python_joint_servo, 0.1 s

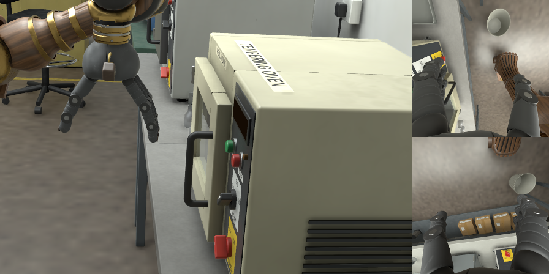R joints -3 146 115 -37 66 105, 435 -370 1300, 0 0 -100, 0 100 0, 126, tips 0 -75 145, 23 74 147, 0 74 147, -23 74 147. L joints 13 116 101 -63 98 -80, 404 530 1337, 0 0 -100, 0 -100 0, 126, tips 0 76 145, 23 -74 147, 0 -74 147, -23 -74 147. Torso joints 840. Camera 1496 655 1718, -94 3 -34, 1 100 6
right.servo_j([-0.058, 2.556, 2.011, -0.647, 1.151, 1.831])
right.gripper.move(0.126)
right.move_thumb(0.000, -0.075, 0.145)
right.move_index(0.023, 0.074, 0.147)
right.move_middle(0.000, 0.074, 0.147)
right.move_ring(-0.023, 0.074, 0.147)
left.servo_j([0.219, 2.016, 1.760, -1.095, 1.706, -1.399])
left.gripper.move(0.126)
left.move_thumb(0.000, 0.076, 0.145)
left.move_index(0.023, -0.074, 0.147)
left.move_middle(0.000, -0.074, 0.147)
left.move_ring(-0.023, -0.074, 0.147)
torso.move(0.840)

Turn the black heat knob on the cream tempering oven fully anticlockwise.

right.servo_j([-0.059, 2.557, 2.011, -0.646, 1.150, 1.830])
left.servo_j([0.217, 2.017, 1.759, -1.095, 1.704, -1.400])
